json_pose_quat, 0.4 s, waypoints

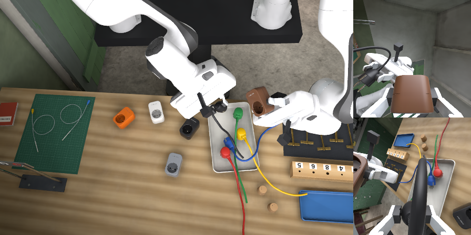R 662 91 222, 33 65 -69, 36 -76 -54, 33. L 683 222 274, 0 -86 50, 0 50 86, 49. Camera 1069 50 1083, -39 -10 -92, -4 100 -9
{"right": {"position": [0.662, 0.091, 0.222], "rotation": [0.327, -0.911, -0.116, -0.225], "gripper": 0.033}, "left": {"position": [0.683, 0.222, 0.274], "rotation": [0.867, 0.499, 0.000, 0.000], "gripper": 0.049}}

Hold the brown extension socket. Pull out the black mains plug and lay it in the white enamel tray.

{"right": {"position": [0.624, 0.107, 0.144], "rotation": [0.166, -0.901, -0.248, -0.315], "gripper": 0.000}, "left": {"gripper": 0.039}}
